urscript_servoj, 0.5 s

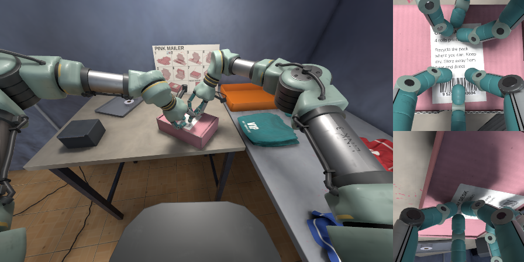R joints 105 10 -107 51 -75 88 50, 633 -3 942, -1 42 -91, -75 59 28, 7, tips 0 -10 145, 10 7 147, -10 6 147. L joints 114 28 -111 107 -115 61 -24, 568 37 940, 46 -30 -84, -13 -95 28, 16, tips 0 18 147, 15 -9 147, -11 -7 145. Torso joints 250. Base. Camera 109 -1 1293, 74 -2 -67, -2 -100 0
servoj([1.8267, 0.1744, -1.8760, 0.8840, -1.3014, 1.5274, 0.8715]) # right
rq_move(243) # right
set_thumb([0.000, -0.010, 0.145]) # right
set_index([0.010, 0.007, 0.147]) # right
set_middle([-0.010, 0.006, 0.147]) # right
servoj([1.9877, 0.4820, -1.9365, 1.8758, -2.0117, 1.0583, -0.4174]) # left
rq_move(226) # left
set_thumb([0.000, 0.018, 0.147]) # left
set_index([0.015, -0.009, 0.147]) # left
set_middle([-0.011, -0.007, 0.145]) # left
set_torso([0.250])
set_base([0.000, 0.000, 0.0000])

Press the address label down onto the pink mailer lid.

servoj([1.8222, 0.1732, -1.8777, 0.8831, -1.3021, 1.5267, 0.8725]) # right
rq_move(233) # right
set_thumb([0.000, -0.018, 0.150]) # right
set_middle([-0.011, 0.007, 0.147]) # right
servoj([2.0205, 0.4682, -1.9301, 1.8385, -1.9076, 1.1123, -0.5091]) # left
rq_move(205) # left
set_index([0.016, -0.009, 0.147]) # left
set_middle([-0.026, -0.015, 0.150]) # left
set_base([0.000, 0.000, 0.0002])
